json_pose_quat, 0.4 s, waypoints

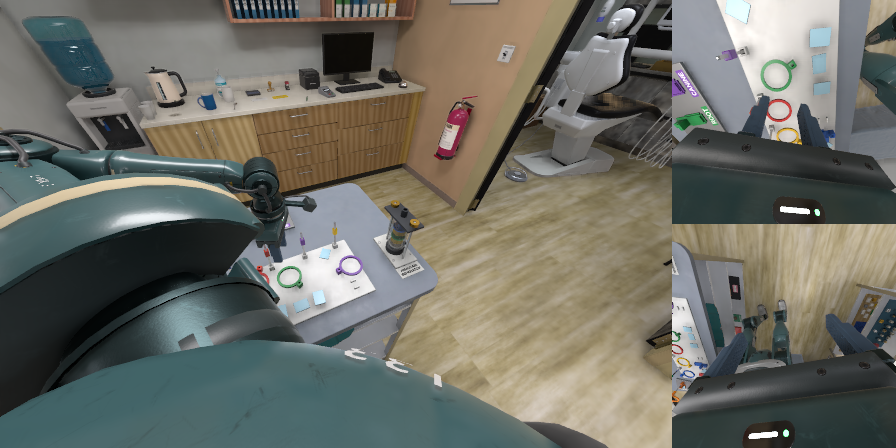R 351 -224 409, 0 0 -100, 0 -100 0, 110. L 231 415 160, 0 1 -100, -71 -71 0, 40. Base. Head 46 44. Camera 86 59 594, 50 52 -69, 72 -69 0
{"right": {"position": [0.351, -0.224, 0.409], "rotation": [0.000, -1.000, 0.000, 0.000], "gripper": 0.110}, "left": {"position": [0.231, 0.415, 0.160], "rotation": [0.002, -0.924, 0.382, 0.002], "gripper": 0.040}, "base": [0.000, 0.000, 0.000], "head": [0.811, 0.767]}

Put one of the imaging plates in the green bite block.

{"left": {"position": [0.218, 0.342, 0.093], "rotation": [-0.005, -0.978, 0.209, 0.003]}}
